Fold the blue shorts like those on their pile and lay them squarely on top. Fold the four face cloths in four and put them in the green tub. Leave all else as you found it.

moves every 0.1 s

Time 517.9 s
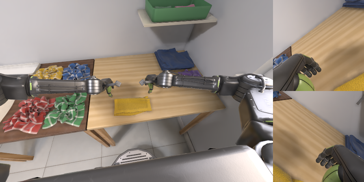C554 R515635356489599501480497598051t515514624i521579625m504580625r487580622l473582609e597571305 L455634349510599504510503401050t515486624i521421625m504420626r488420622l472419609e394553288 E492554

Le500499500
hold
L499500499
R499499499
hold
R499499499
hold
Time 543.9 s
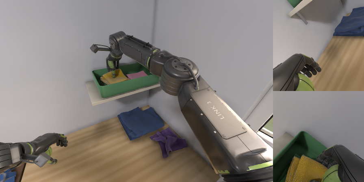C532 R459561394498600504452495587040t515519624i522575625m504572625r487571622l472574610e528529319 L415612309500599510498510401050t515486624i521421625m504420626r488420622l472419609e368546222 E482532

R500498501501500501500t500496501i499504499m500506500r501506499l501506499
R501498501t499500500
R501497501501500500500i500498501r500503500
R501498501501500500500m500499500
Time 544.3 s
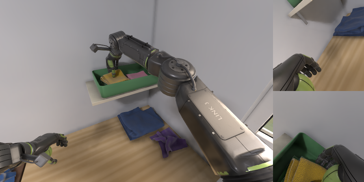C532 R459560396497600505452494587044t515517624i521577625m504577625r488576621l472579609e525530319 L415612309500599510498510401050t515486624i521421625m504420626r488420622l472419609e368546222 E482532

R500498500501500501500i500499500
R500498501
R501498501501500501500
R501498501
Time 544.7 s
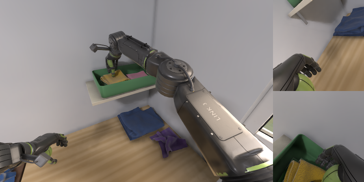C532 R458560397496600506452493587043t515517624i521576625m504576625r487576622l473579609e524530318 L415612309500599510498510401050t515486624i521421625m504420626r488420622l472419609e368546222 E482532

R502497501501501500500
R500498500501500500500
R501498500
hold
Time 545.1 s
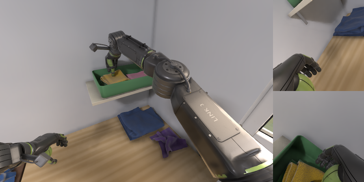C532 R457559398496600507452492587043t515517624i521576625m504576625r487576622l473579609e521531318 L415612309500599510498510401050t515486624i521421625m504420626r488420622l472419609e368546222 E482532

hold
hold
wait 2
R503499497
hold
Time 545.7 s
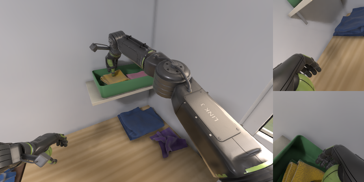C532 R458559397496600507452492587043t515517624i521576625m504576625r487576622l473579609e522531318 L415612309500599510498510401050t515486624i521421625m504420626r488420622l472419609e368546222 E482532

hold
hold
R503492496
R505485494
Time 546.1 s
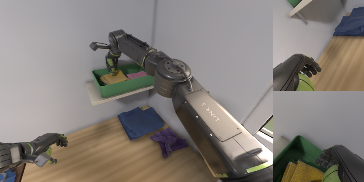C532 R458557397496600507452492587043t515517624i521576625m504576625r487576622l473579609e522530318 L415612308500599510498510401050t515486624i521421625m504420626r488420622l472419609e368546222 E482532

R507478492
R510475489499500500500
R514474485498500499500
R517477483e521482498
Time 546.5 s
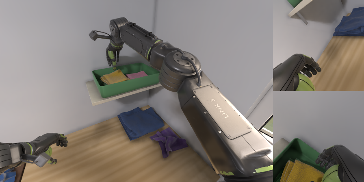C532 R462547392497600506452494587043t515517624i521576625m504576625r487576622l473579609e526525317 L415612309500599510498510401050t515486624i521421625m504420626r488420622l472419609e368546222 E482532

R520479481
R522482479499500500500
R522485478
R522488479499500500500
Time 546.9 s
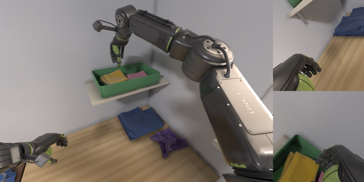C532 R471540384497600505452494587043t515517624i521576625m504576625r487576622l473579609e541517317 L415612309500599510498510401050t515486624i521421625m504420626r488420622l472419609e368546222 E482532

R523491479498500499500
R523493480
R520495483e523494495
R516497487499500500500
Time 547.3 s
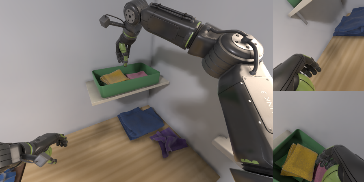C532 R480537377498600504452496588043t515517624i521576625m504576625r487576622l473579609e554514315 L415612309500599510498510401050t515486624i521421625m504420626r488420622l472419609e368546222 E482532

R509498493
hold
hold
hold
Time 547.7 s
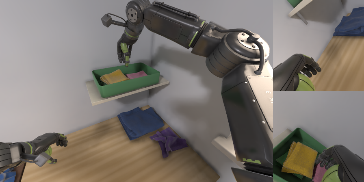C532 R481537376498600503452496588043t515517624i521576625m504576625r487576622l473579609e556514315 L414612309500599510498510401050t515486624i521421625m504420626r488420622l472419609e368546222 E482532

hold
hold
R501498499
hold
hold
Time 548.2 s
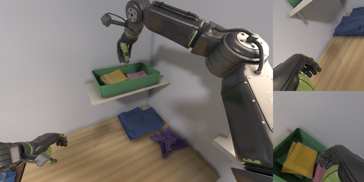C532 R480537376498600503452496588043t515517624i521576625m504576625r487576622l473579609e556513315 L415612309500599510498510401050t515486624i521421625m504420626r488420622l472419609e368546222 E482532

hold
R498500504
R494501510499500500500
R490504514
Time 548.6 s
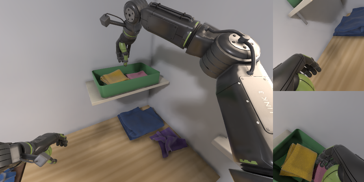C532 R478537379498600502452497588043t515517624i521576625m504576625r487576622l473579609e552514316 L414612309500599510498510401050t515486624i521421625m504420626r488420622l472419609e367546222 E482532

R488506517499500499500
R488508518
R490510516499500499500
R492511514
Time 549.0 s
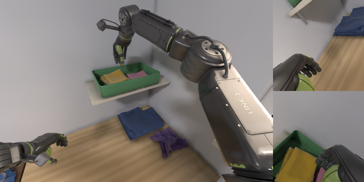C532 R473542387500600500452500588043t515517624i521576625m504576625r487576622l473579609e541518317 L415612309500599510498510401050t515486624i521421625m504420626r488420622l472419609e368546222 E482532

R493512512499500500500
R494516511499500499500
R495519510499500499500
R497521506499500499500
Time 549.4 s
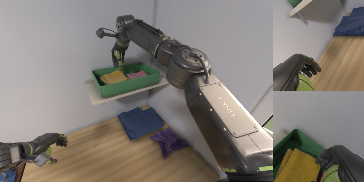C532 R469549392501600498452503588043t515517624i521576625m504576625r487576622l473579609e531523318 L415612309500599510498510401050t515486624i521421625m504420626r488420622l472419609e368546222 E482532

R499522503
R501522500499500500500
R502522499e508506504
R503518498e508504504
